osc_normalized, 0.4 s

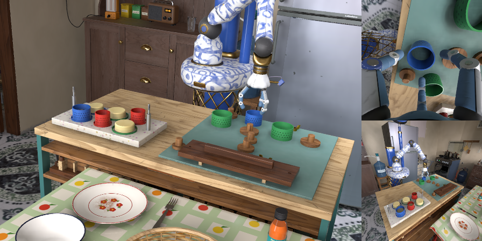R 343 343 82, -1 -1 -100, 99 -17 -1, 84, tips 0 -50 146, 43 25 146, -43 25 146. Base. Camera 2033 784 698, -84 -39 -38, -44 90 6

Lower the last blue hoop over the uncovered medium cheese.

[-0.004, 0.000, -0.059, 0.004, -0.001, 0.000, -0.19, 0.000, 0.000, 0.000, 0.000, 0.000, 0.000, 0.000, 0.000, 0.000, 0.000, 0.000, 0.000]
